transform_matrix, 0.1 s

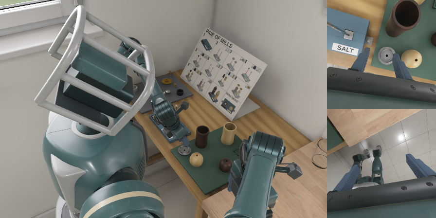R 333 -250 324, 0 0 -100, 0 -100 0, 110. L 371 224 74, 41 11 -91, 26 -97 0, 54. Base. Camera 15 -558 977, 25 71 -66, 95 -32 2
right matrix: 1.000 -0.001 0.000 0.333 -0.001 -1.000 -0.001 -0.250 0.000 0.001 -1.000 0.324; gripper: 0.110
left matrix: 0.876 0.255 0.410 0.371 0.230 -0.967 0.111 0.224 0.425 -0.003 -0.905 0.074; gripper: 0.054
base: 0.000 0.000 0.000

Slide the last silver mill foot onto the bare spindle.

right matrix: 1.000 -0.001 0.000 0.333 -0.001 -1.000 0.000 -0.250 0.000 0.000 -1.000 0.325
left matrix: 0.877 0.250 0.411 0.378 0.226 -0.968 0.107 0.205 0.425 -0.001 -0.905 0.066
